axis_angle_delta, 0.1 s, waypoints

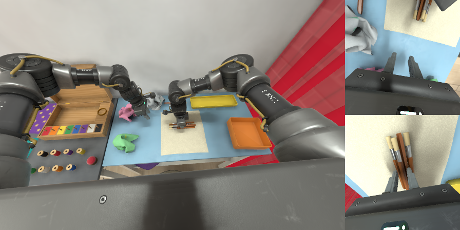R 464 -95 34, 0 -14 -99, 100 -2 0, 24. L 513 110 101, -1 -22 -97, -100 2 0, 33. Base. Head -5 57. Camera 120 -6 686, 54 -5 -84, -9 -100 0

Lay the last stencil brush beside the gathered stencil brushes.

right position: 0.1 0.0 0.9; rotation: 0.30 0.95 0.00 0.4
left position: 0.0 0.0 0.0; rotation: -0.22 -0.80 -0.56 0.2
base: 0.0 0.0 0.0
head: 0.1 0.0
